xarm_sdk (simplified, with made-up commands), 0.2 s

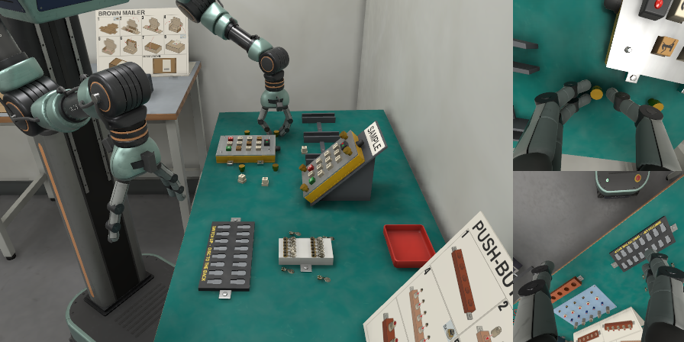R 475 -203 202, 0 0 -100, 0 100 0, 126, tips 0 -75 146, 12 74 147, -12 74 147. L 284 467 21, 0 0 -100, -72 -69 0, 22, tips 0 20 146, 12 -19 147, -12 -18 147. Base. Camera 1030 -571 679, -53 66 -54, 80 61 -4
right.set_servo_cartesian([475.4, -203.4, 201.9, -179.9, -0.1, 180.0])
right.set_gripper_position(850)
right.move_thumb(0.0, -74.9, 145.6)
right.move_index(11.5, 73.6, 146.7)
right.move_middle(-11.5, 73.6, 146.7)
left.set_servo_cartesian([284.3, 466.7, 21.1, -179.9, 0.1, -46.3])
left.set_gripper_position(145)
left.move_thumb(0.0, 20.0, 145.9)
left.move_index(11.5, -19.0, 147.1)
left.move_middle(-11.5, -18.3, 146.9)
base.move(0.0, 0.0, 0.0)

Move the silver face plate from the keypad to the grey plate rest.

right.set_servo_cartesian([475.4, -203.3, 201.9, -180.0, -0.1, 180.0])
left.set_servo_cartesian([284.3, 467.1, 23.9, -179.9, 0.1, -46.3])
left.set_gripper_position(144)
left.move_thumb(0.0, 19.2, 145.9)
left.move_index(11.5, -18.7, 147.3)
left.move_middle(-11.5, -18.6, 146.9)
base.move(-0.2, 0.1, 0.0)
